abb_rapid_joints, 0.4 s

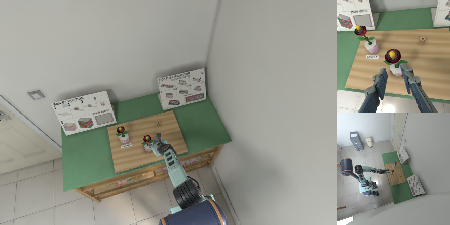R joints -85 16 -74 133 88 16 98, 508 155 274, 61 20 -77, 31 -95 0, 33. Torso joints 441. Camera -36 221 1522, 51 -16 -85, -30 -95 0
MoveAbsJ [-85.4,16.4,-73.8,133.5,88.1,15.9,97.9], vmax, fine, tool0;
g_MoveTo 33.5;
Set_torso [441.4];

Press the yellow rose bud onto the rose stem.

Stop;
